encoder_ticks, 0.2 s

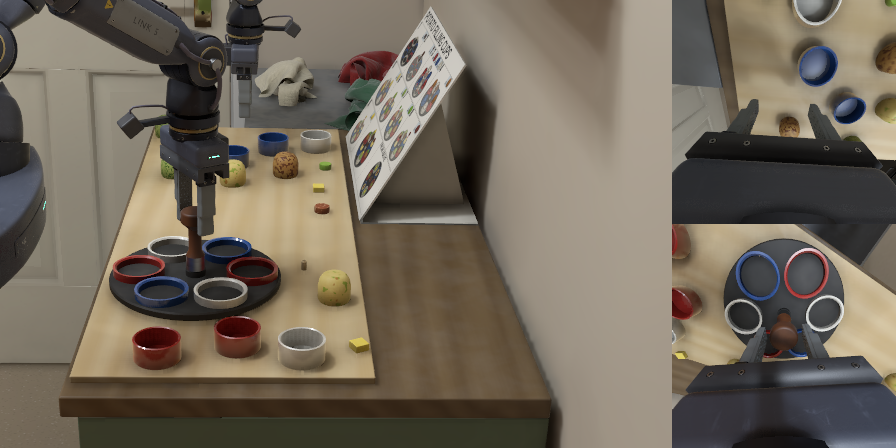R joints 14 32 32 109 -44 58 -168, 428 -157 105, 0 0 -100, -52 85 0, 50. L joints 21 33 -6 84 -18 56 -17, 480 436 86, 0 0 -100, -1 -100 0, 72. Torso joints 528. Base. Camera 532 -1518 682, 6 92 -39, 100 -5 3
2205,2412,2414,3285,1553,2710,139,50,2287,2420,1979,3001,1844,2684,1851,72,528,0,0,2048

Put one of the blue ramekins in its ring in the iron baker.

2205,2412,2414,3285,1553,2710,139,50,2267,2431,1981,2977,1844,2704,1869,72,528,0,0,2048
